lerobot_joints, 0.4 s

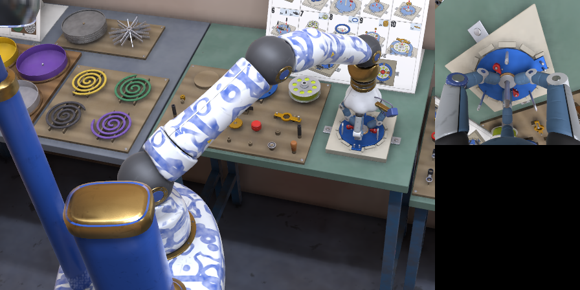R joints 58 57 13 68 -13 56 -148, 428 -462 14, 0 -1 -100, -25 97 -1, 27, tips 0 -22 133, 18 10 132, -18 10 132. Torso joints 511. Base. Camera -878 -301 1317, 69 11 -71, 5 -99 -10
{"j1.pos": 58.4, "j2.pos": 57.0, "j3.pos": 12.9, "j4.pos": 68.1, "j5.pos": -13.4, "j6.pos": 55.7, "j7.pos": -148.0, "grip.pos": 19, "thumb_x.pos": 0.0, "thumb_y.pos": -22.4, "thumb_z.pos": 132.6, "index_x.pos": 18.3, "index_y.pos": 10.3, "index_z.pos": 132.2, "middle_x.pos": -18.4, "middle_y.pos": 10.2, "middle_z.pos": 132.4, "t1.pos": 511.3, "forward.pos": 0.0, "left.pos": 0.0, "turn_left.pos": 0.0}

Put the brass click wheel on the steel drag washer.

{"j1.pos": 58.5, "j2.pos": 56.7, "j3.pos": 12.9, "j4.pos": 68.1, "j5.pos": -13.3, "j6.pos": 55.9, "j7.pos": -148.1, "grip.pos": 24, "thumb_x.pos": 0.0, "thumb_y.pos": -25.4, "thumb_z.pos": 132.6, "index_x.pos": 21.3, "index_y.pos": 12.3, "index_z.pos": 132.2, "middle_x.pos": -22.6, "middle_y.pos": 12.6, "middle_z.pos": 132.5, "t1.pos": 511.3, "forward.pos": 0.1, "left.pos": -0.1, "turn_left.pos": 0.0}
